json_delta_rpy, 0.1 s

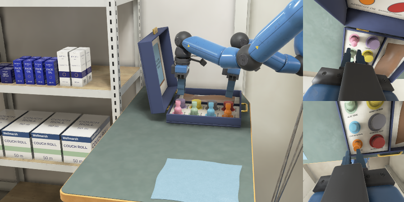R 362 -83 137, 14 11 -98, 0 -99 -11, 20. L 568 -86 138, 4 1 -100, 0 -100 -1, 20. Base. Camera 319 1504 661, 22 -92 -33, -97 -23 -2

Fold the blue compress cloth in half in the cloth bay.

{"base": {"forward": -1.2, "left": 27.4, "turn_left": 0.0}}
